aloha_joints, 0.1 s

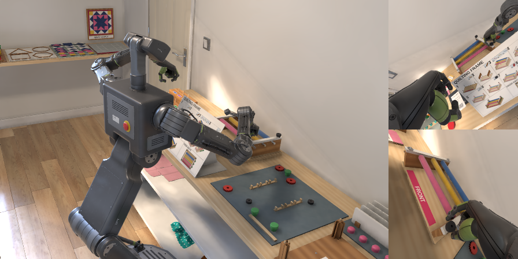R joints 55 27 -52 82 41 -70 25, 612 -126 926, 0 0 -100, 96 29 0, 7, tips -1 31 125, 32 61 125, 7 45 70, -10 41 62, -22 41 56. L joints 83 73 -49 126 86 -89 37, 400 269 1168, 0 -1 -100, -96 27 0, 16, tips 17 -26 107, 17 -69 108, 6 -44 74, -10 -40 66, -22 -39 60. Torso joints 461. Base. Camera -839 -1244 1857, 62 65 -44, 74 -67 6
[1.448, 1.270, -0.856, 2.204, 1.510, -1.552, 0.638, 0.16, 0.017, -0.026, 0.107, 0.017, -0.069, 0.108, 0.006, -0.044, 0.074, -0.010, -0.040, 0.066, -0.022, -0.039, 0.060, 0.967, 0.466, -0.906, 1.436, 0.717, -1.215, 0.431, 0.07, -0.001, 0.031, 0.125, 0.032, 0.061, 0.125, 0.007, 0.045, 0.070, -0.010, 0.041, 0.062, -0.022, 0.041, 0.056, 0.461, 0.000, 0.000, 0.000]

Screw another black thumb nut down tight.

[1.448, 1.270, -0.856, 2.204, 1.510, -1.552, 0.638, 0.16, 0.017, -0.026, 0.107, 0.017, -0.069, 0.108, 0.006, -0.044, 0.074, -0.010, -0.040, 0.066, -0.021, -0.039, 0.059, 0.967, 0.466, -0.906, 1.436, 0.717, -1.214, 0.431, 0.00, 0.007, 0.039, 0.125, 0.027, 0.054, 0.123, 0.007, 0.045, 0.071, -0.010, 0.041, 0.062, -0.022, 0.041, 0.056, 0.461, 0.000, 0.000, 0.000]
